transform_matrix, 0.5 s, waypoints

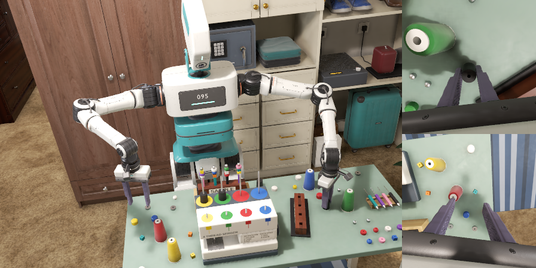R 465 -313 232, 1 0 -100, -27 -96 0, 61. L 415 488 28, 0 0 -100, 70 -71 0, 30. Base. Camera 1663 -105 1270, -84 5 -54, 11 99 -9
right matrix: 0.963 -0.268 0.006 0.465 -0.268 -0.963 -0.004 -0.313 0.007 0.002 -1.000 0.232; gripper: 0.061
left matrix: 0.712 0.702 -0.002 0.415 0.702 -0.712 0.001 0.488 -0.001 -0.002 -1.000 0.028; gripper: 0.030
base: 0.000 0.000 0.000

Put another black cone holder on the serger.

left matrix: 0.712 0.702 0.002 0.420 0.702 -0.712 0.002 0.456 0.003 0.000 -1.000 0.122; gripper: 0.024
